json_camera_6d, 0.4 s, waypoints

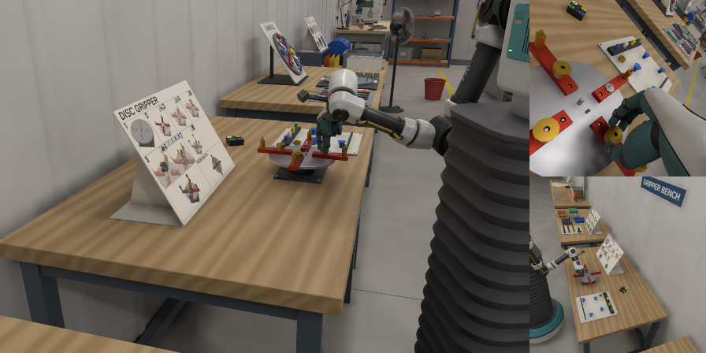R 175 -87 1375, -1 93 36, -10 -36 93, 22, tips 15 27 124, 24 63 125, 5 64 126, -10 43 56, -22 42 51. Base. Camera 1327, 1 -93 -36
{"arm": {"position": [0.175, -0.087, 1.375], "rotation": [-0.995, 0.022, -0.095, -0.097, -0.359, 0.928], "gripper": 0.022, "thumb": [0.015, 0.027, 0.124], "index": [0.024, 0.063, 0.125], "middle": [0.005, 0.064, 0.126], "ring": [-0.010, 0.043, 0.056], "little": [-0.022, 0.042, 0.051]}, "base": [0.000, 0.000, 0.000]}

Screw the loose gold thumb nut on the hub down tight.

{"arm": {"position": [0.176, -0.087, 1.375], "rotation": [-0.551, 0.295, -0.780, -0.834, -0.201, 0.513], "gripper": 0.031, "thumb": [0.015, 0.024, 0.124], "index": [0.024, 0.069, 0.125], "middle": [0.006, 0.070, 0.125], "ring": [-0.010, 0.042, 0.060], "little": [-0.022, 0.040, 0.055]}, "base": [0.000, 0.000, 0.000]}
